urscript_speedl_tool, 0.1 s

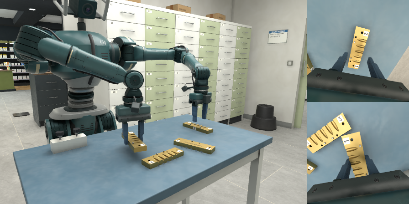R -68 268 688, -1 100 0, -92 -1 -40, 42. L 219 263 955, 0 100 0, 77 0 64, 60. Base. Camera 320, 0 19 98, 100 0 0

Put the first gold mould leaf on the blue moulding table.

speedl(in_tool([-0.149, -0.154, 0.031, 0.00, -0.04, -0.63]), a=5) # right
rq_move(185) # right
speedl(in_tool([0.000, 0.000, 0.000, 0.00, 0.00, 0.00]), a=5) # left
rq_move(117) # left
set_base([0.000, 0.000, 0.00])
